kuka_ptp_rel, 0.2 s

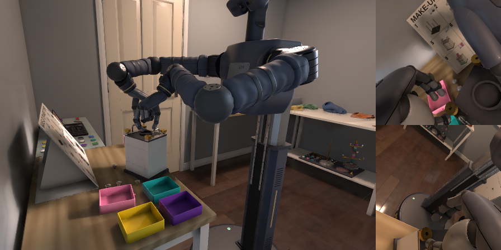R joints 89 38 -95 89 118 -108 -127, 448 -202 224, 0 0 -100, -100 -2 0, 30, tips 15 24 125, 24 69 125, 6 70 125, -10 40 66, -21 39 60. L joints 72 10 -80 111 37 -105 90, 464 -55 224, 0 0 -100, -100 -2 0, 29, tips 15 -25 124, 23 -69 126, 6 -69 125, -10 -40 66, -21 -39 60. Torso joints 757. Base. Camera 649 680 437, -41 -87 -26, -91 42 3

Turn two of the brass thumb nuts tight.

R: PTP_REL {A1 -0.07, A2 0.00, A3 -0.03, A4 -0.01, A5 -0.07, A6 0.06, A7 -0.04}
L: PTP_REL {A1 0.05, A2 0.17, A3 -0.24, A4 -0.02, A5 0.01, A6 0.56, A7 0.14}
L: GRIP(29.6)
